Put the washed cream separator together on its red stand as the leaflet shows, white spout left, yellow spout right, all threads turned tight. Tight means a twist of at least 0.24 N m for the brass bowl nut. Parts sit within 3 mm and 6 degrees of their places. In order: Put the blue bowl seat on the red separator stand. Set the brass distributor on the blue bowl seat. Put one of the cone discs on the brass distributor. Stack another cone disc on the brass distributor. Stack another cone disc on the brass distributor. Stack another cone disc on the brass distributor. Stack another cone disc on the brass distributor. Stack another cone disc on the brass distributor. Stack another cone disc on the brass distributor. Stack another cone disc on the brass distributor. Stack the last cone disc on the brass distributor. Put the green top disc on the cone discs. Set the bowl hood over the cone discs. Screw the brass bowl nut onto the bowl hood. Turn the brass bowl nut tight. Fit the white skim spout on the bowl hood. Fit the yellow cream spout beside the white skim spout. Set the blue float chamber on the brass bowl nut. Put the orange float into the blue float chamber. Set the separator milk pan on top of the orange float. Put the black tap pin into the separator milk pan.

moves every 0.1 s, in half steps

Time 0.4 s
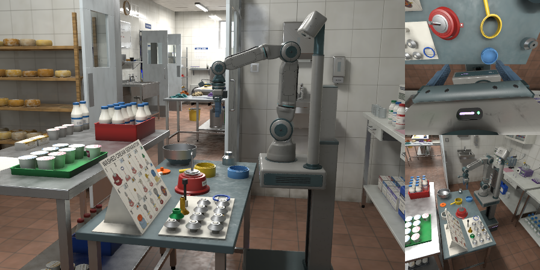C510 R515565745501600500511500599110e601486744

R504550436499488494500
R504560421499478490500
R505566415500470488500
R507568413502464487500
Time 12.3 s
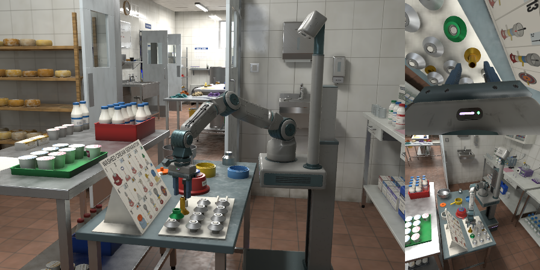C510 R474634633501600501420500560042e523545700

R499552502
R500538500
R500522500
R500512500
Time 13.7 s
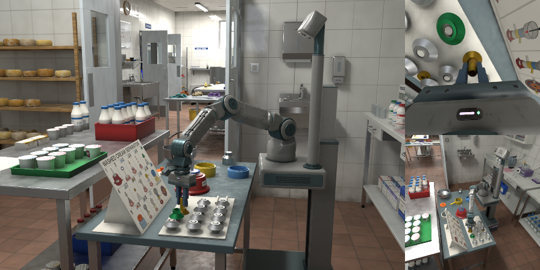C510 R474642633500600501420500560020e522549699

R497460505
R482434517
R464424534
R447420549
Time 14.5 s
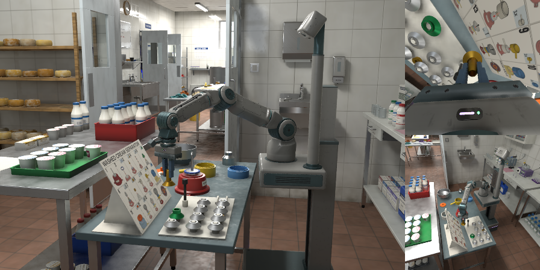C510 R459617650501600501420500560020e520540711

R492438595
R511444600
R522450601
R535454600e536422584
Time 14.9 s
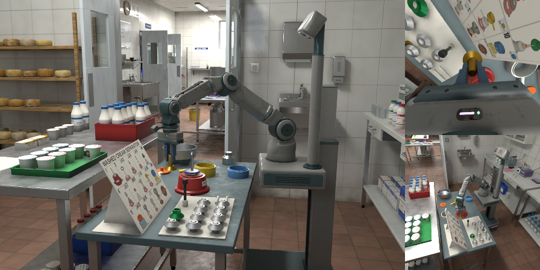C510 R460606669500600501420500560020e523525726

R542456600e546426580
R548460598e554428574
R551462598e561432567
R552462596e566436563
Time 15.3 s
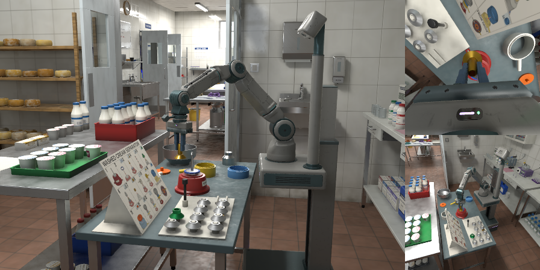C510 R470597691500600500420500560020e534510741

R552464596
R549470592
R547478586
R534494565
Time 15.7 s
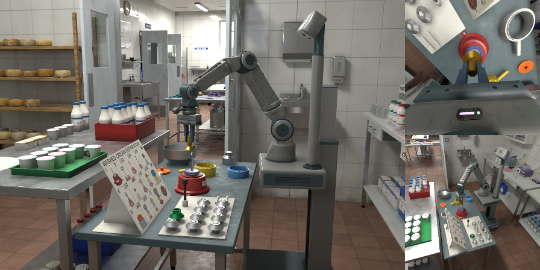C510 R480591708501600500420500560020e548499751

R521510540
R509518515
R504514505
R500506500
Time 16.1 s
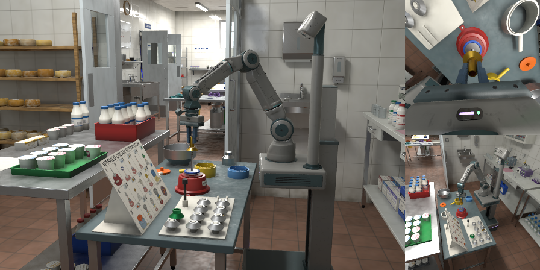C510 R482594712501600500420501560020e551498752

hold
hold
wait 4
R500508500
R500516500503500499500
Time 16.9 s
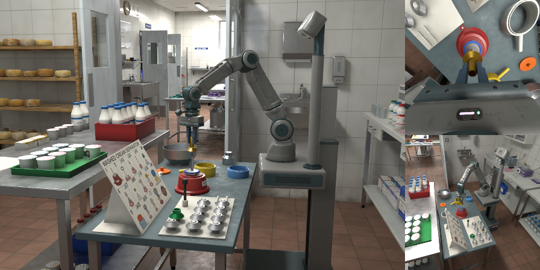C510 R482594712501600500420501560020e551498752

R500522500
R500522500
R499524502
R499528502
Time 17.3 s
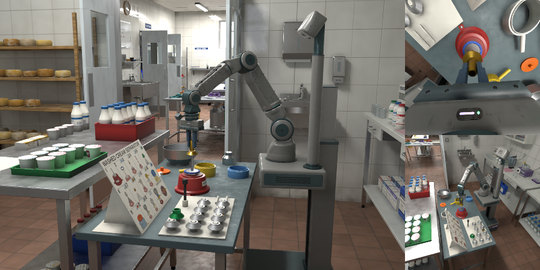C510 R482599712501600501420500560020e548499752

R500524500
R500518500
hold
hold
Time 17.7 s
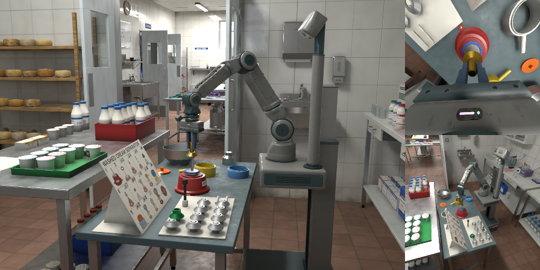C510 R482600712501600501420500560020e548499752

R500504500
R500488500
R500472500
R502460501
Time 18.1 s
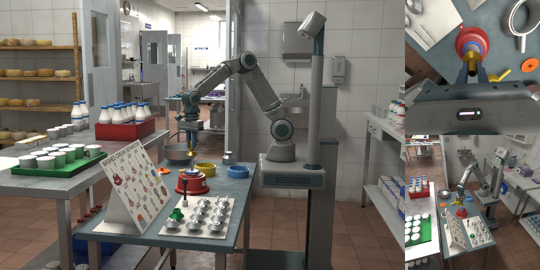C510 R482598712501600501420500560020e549499752

R500466500
R500480500
R500492500
hold
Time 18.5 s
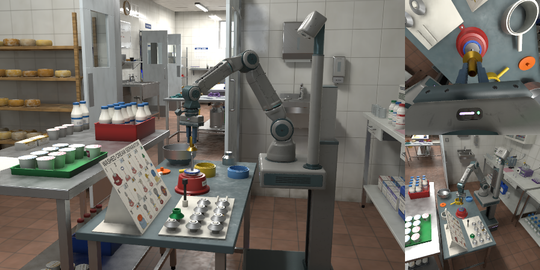C510 R482593712501600501420500560020e551498752

R500498500
hold
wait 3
R502510501
R502520501498500499500
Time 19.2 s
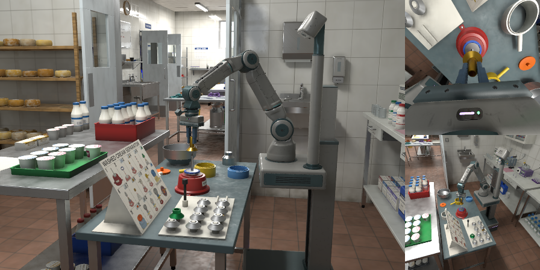C510 R482594712501600501420500560020e551498752

R500526500
R500524500
R500526500
R500528500
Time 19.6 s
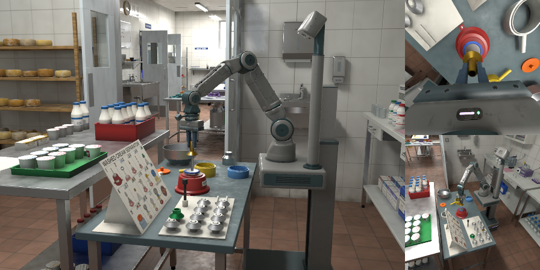C510 R482600712502600501420501560020e548499752

R500524500
R500516500
hold
R500502500
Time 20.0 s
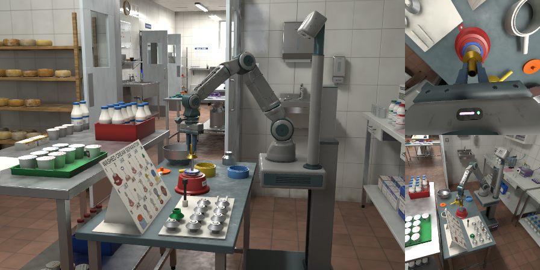C510 R482603712502600501420501560020e547500752

hold
hold
R502516501
R500536500
R501552498
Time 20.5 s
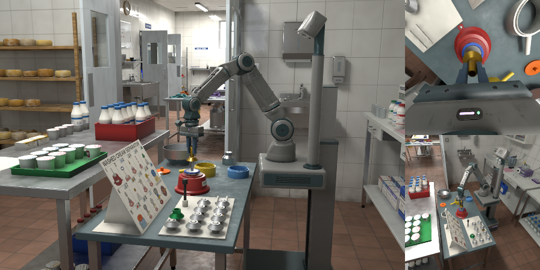C510 R482607712502600501420501560020e545501752

R500556500
R500554500
R500548500e475518502
R500532500e483512503
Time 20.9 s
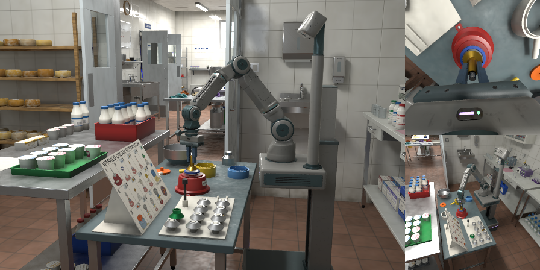C510 R482617711502600501420501560020e540505751

R500518500e491506503
hold
R500502500
R500502500500500500500
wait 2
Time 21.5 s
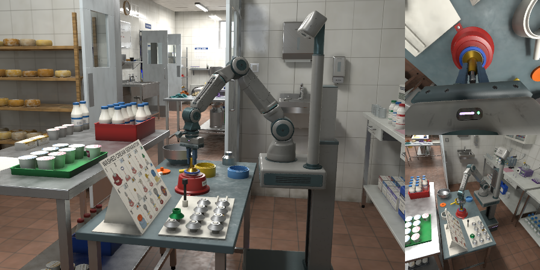C510 R482619712501600501420501560020e539506752

R500502500500500500522
hold
hold
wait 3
R500480500500500500532
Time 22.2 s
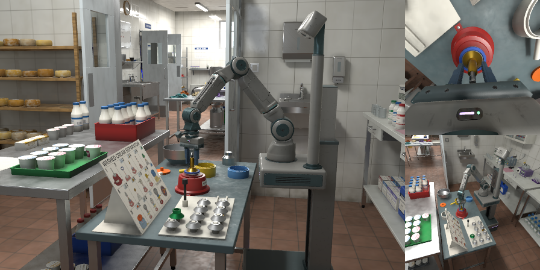C510 R482619711501600501420501560042e538506751

R500460500
R499446494
R498448484
R495466456500502500500
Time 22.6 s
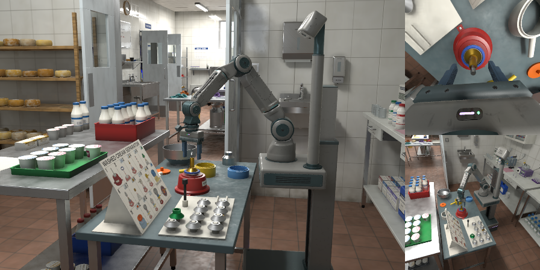C510 R482610710501600501420501560074e542503751

R492486428500506500500
R487510403500510500500
R485522392500512500500
R490530388500514500500
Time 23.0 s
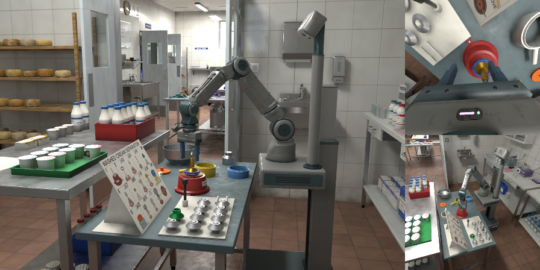C510 R479611693501600501423500564074e537507742

R497532388500514500500
R509534388499514502500
R522536390499514502500
R539538397499514502500
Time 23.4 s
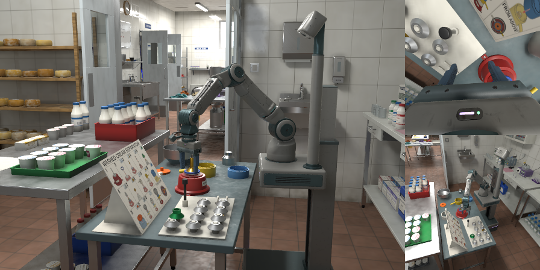C510 R480617671501600501430500572074e531515728

R553538405499512502500e497526438
R562540414499512502500
R562544421498510499500
R548548441498508499500
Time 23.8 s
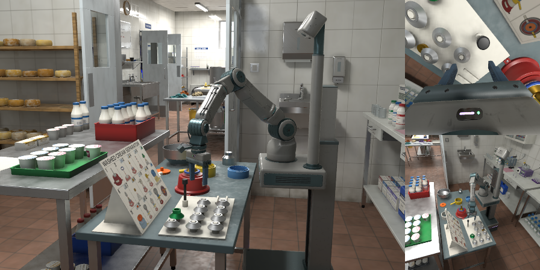C510 R490625655500600501436499577074e531520716

R531544463
R514532485
R506518494
R500508500
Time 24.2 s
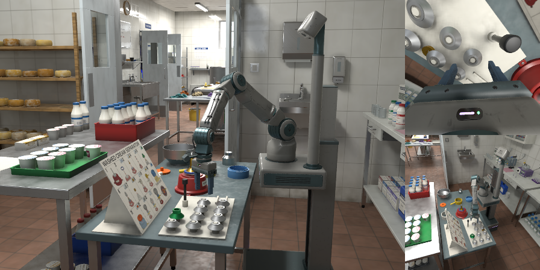C510 R495632648501600501438500578074e531523711

hold
hold
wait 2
R499520502
R499540502
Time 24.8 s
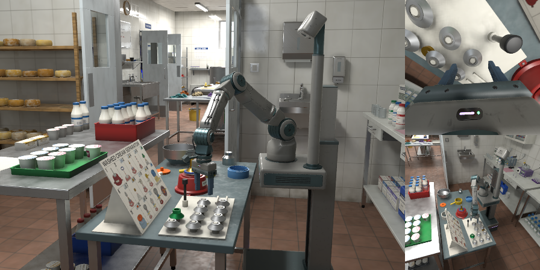C510 R495633648501600501438500578074e531524710

R500556500
R500554500
R502540501
R500522500
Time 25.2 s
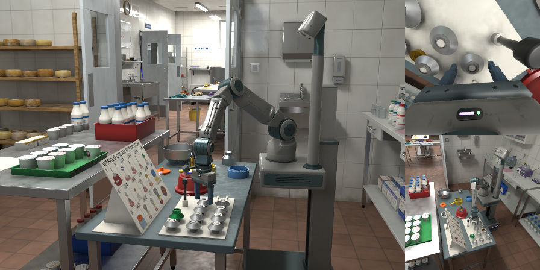C510 R495644648501600501438500578074e528529708

R500508500
hold
hold
hold
R500498500502500501480
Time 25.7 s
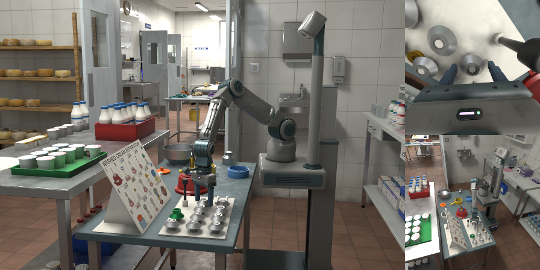C510 R495646648501600501438500578074e528530707

hold
hold
R500500500500500500495
hold
R500500500
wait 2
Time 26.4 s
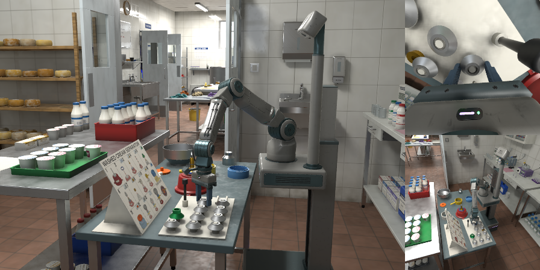C510 R495645648500600501438499578057e528530707

R500478500
R499454502
R498422511
R495406526
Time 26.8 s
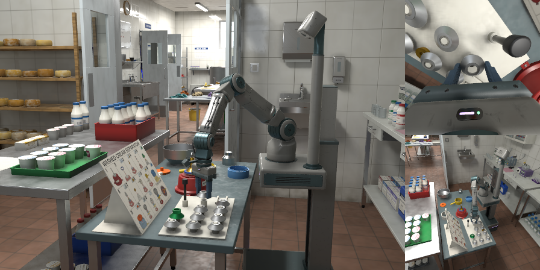C510 R495638648500600501438499578057e530525709

R491398547
R487406568
R482420586
R480432597e523450577
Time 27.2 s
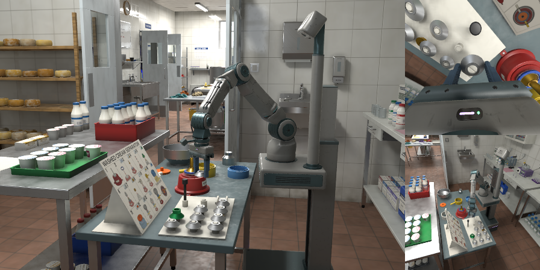C510 R492617663500600501438499578057e536513721

R477444604
R475450608
R476454609
R476456609
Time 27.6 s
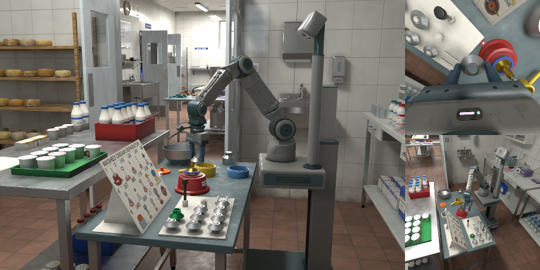C510 R488607684501600501438500578057e542504736

R476458609
R476462609
R476476602
R480496589
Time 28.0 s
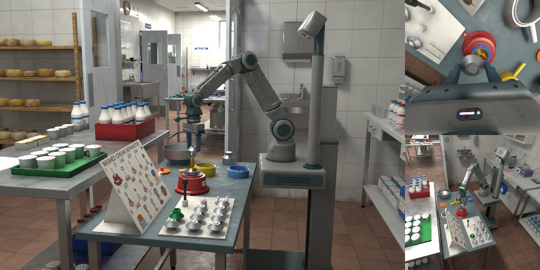C510 R484600703501600500438500578057e548499746

R485518562
R491532535
R498530513
R499520504
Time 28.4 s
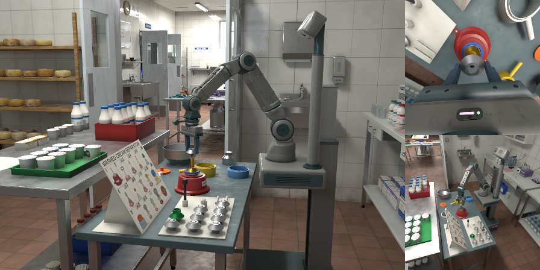C510 R482605712501600501438500578057e547500749

R500508500
hold
hold
hold
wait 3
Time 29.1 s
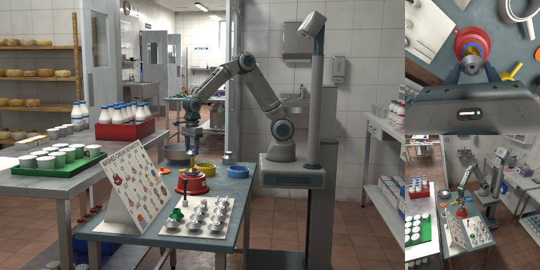C510 R482606712501600501438500578057e547500749

R501514498501500498500
R501530498
R500540500
R501536503
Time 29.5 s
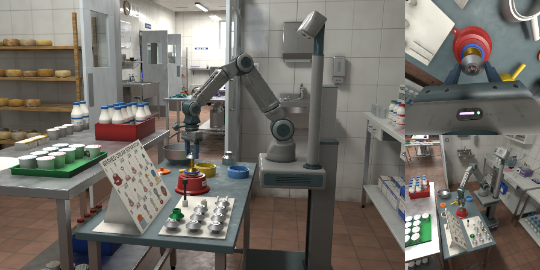C510 R482611712502600501438500578057e544502749

R502528501
R501524498
R500530500
R500540500
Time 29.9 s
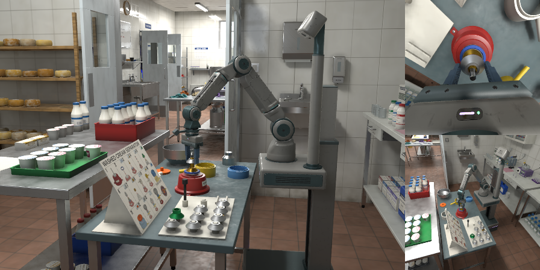C510 R482618712501600501438500578057e541504748

R500542500
R500538500e477518502
R500526500
R499516502
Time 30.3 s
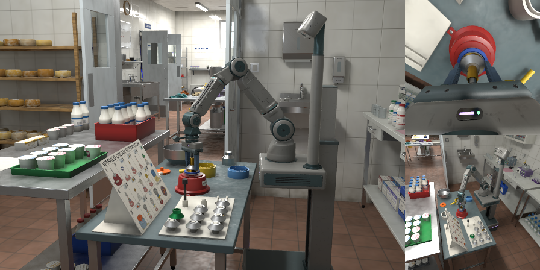C510 R483625712502600501438500578057e537507748

R500506500
hold
hold
hold
R500500500500500500517
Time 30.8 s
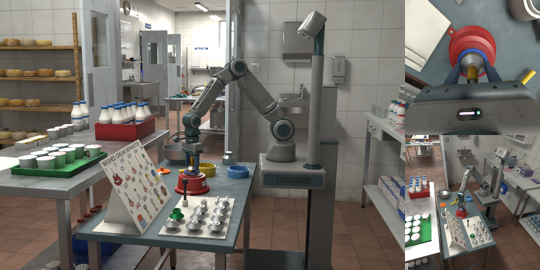C510 R483625712501600501438500578057e536507748

hold
hold
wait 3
R500480500
R500456500
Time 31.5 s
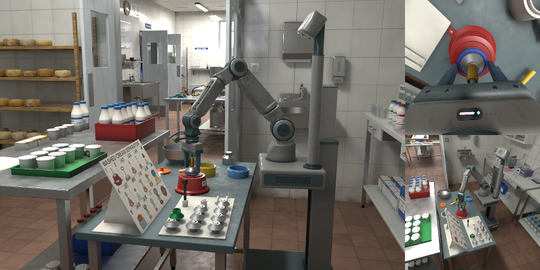C510 R483625712502600501438500578074e537507748

R501424498
R503406495500498500500
R509396482500494500500
R516398468500490500500
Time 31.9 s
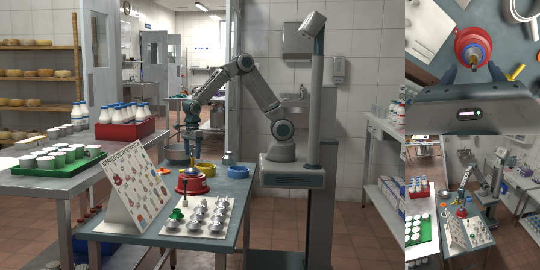C510 R483607710501600501436500577074e546500749

R528418447500488500500
R534440434500488500500
R534470434500490500500
R528488442500492500500
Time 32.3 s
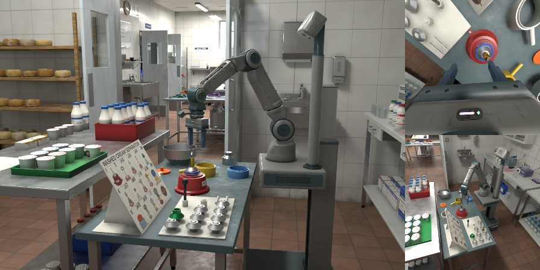C510 R489594699501600501431500572074e553497745

R527502444498492499500
R531508439498490499500
R539520425500488500500
R545530413500486500500
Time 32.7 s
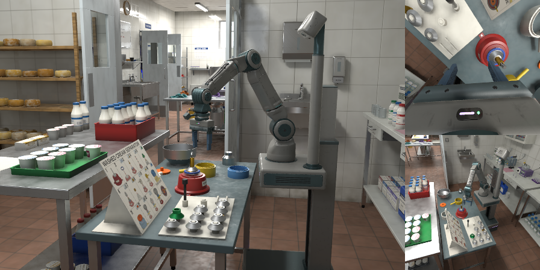C510 R495596686501600501426500567074e552498741

R548544405500486500500
R546552408500486500500
R544560414500486500500
R540566417498484499500
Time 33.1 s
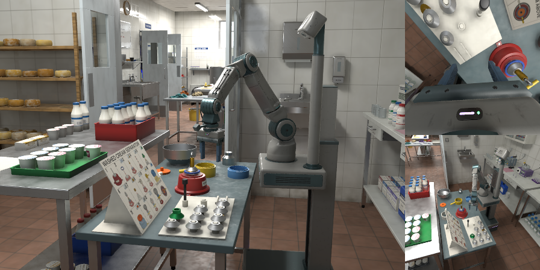C510 R504606667501600502420500560074e546502730

R541572419498484499500
R540574421497486501500e465546441
R539576425499488502500
R535576432499490502500
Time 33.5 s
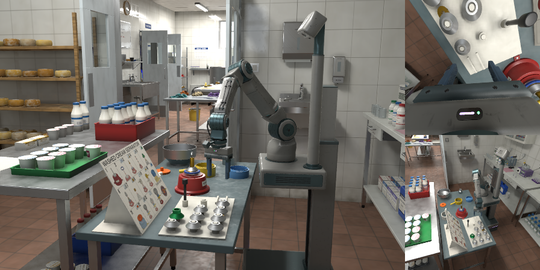C510 R510618653501600501415500552074e539511718

R526568450
R515554469498496499500
R505534489
R501520498
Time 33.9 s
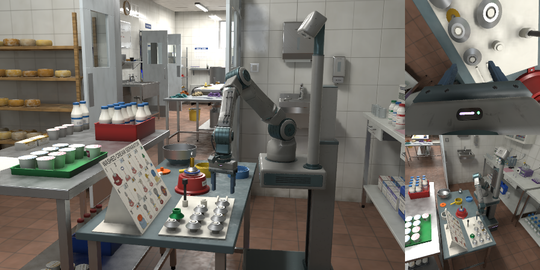C510 R515631644501600501413500548074e536518710

hold
hold
hold
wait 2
R500520500
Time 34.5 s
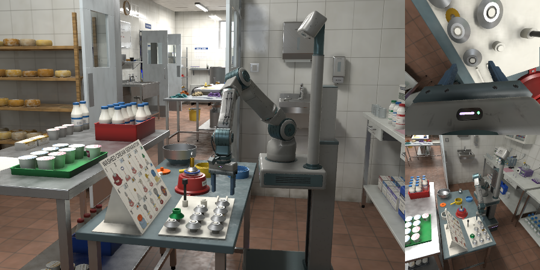C510 R515633644501600501412500548074e536519710

R500542500
R500558500500502500500
R500554500
R500540500
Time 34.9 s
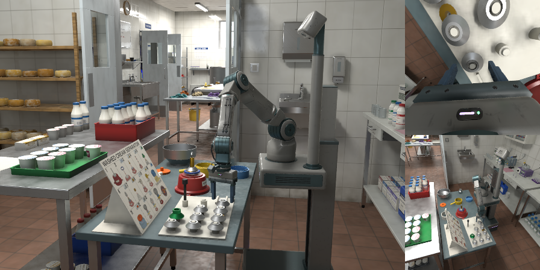C510 R515642644501600501413500549074e534523706

R500522500
R498508499
R500502500
hold
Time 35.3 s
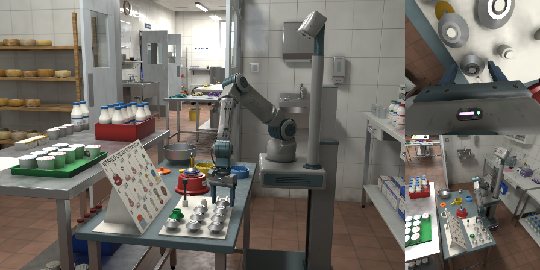C510 R515646644501600501413500549074e533525705

hold
hold
R500498500500500500480
hold
hold
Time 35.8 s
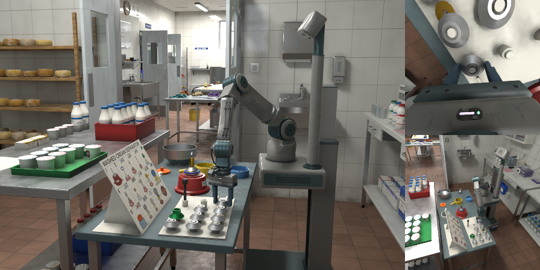C510 R515645644501600501413500549057e533525705

hold
hold
R500500500500500500495
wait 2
R502480501
R501458503
R495430511
R488418526
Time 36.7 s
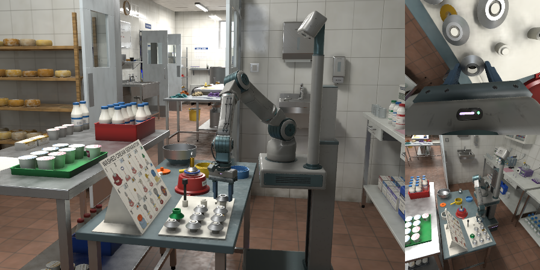C510 R515640644500600501413500549057e535521708

R474414547
R465422568
R457434584
R454444592
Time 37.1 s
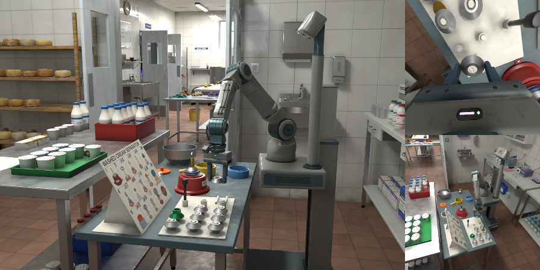C510 R510624655501600500413500549057e538511721

R454450596e513466575
R452454595e513470571
R452454595e517474566
R452454595e520476561
